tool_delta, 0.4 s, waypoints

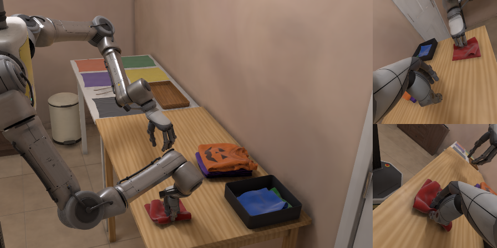R -16 947 1196, 3 100 -7, -37 7 93, 6, tips 17 41 134, 25 63 135, 7 63 135, -11 59 131. L -77 835 1492, 0 100 0, -84 0 54, 35, tips 14 -25 134, 25 -76 135, 6 -76 135, -11 -77 131. Base. Camera 1747, 2 44 90, 100 -4 0

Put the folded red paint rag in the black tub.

R500502500504500500502t500499500i500500500m500500500r500501500 L500500500500500500501t500500500i500500500m500500500r500500500 B500500500
